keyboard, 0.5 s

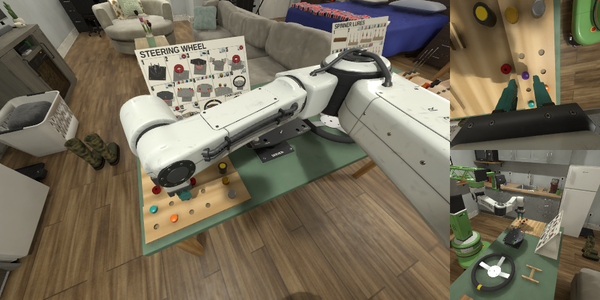R -110 380 171, 0 100 0, 39 0 -92, 34. Base. Camera 445, 0 78 63, 100 0 0

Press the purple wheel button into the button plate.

> a2 f5 s2
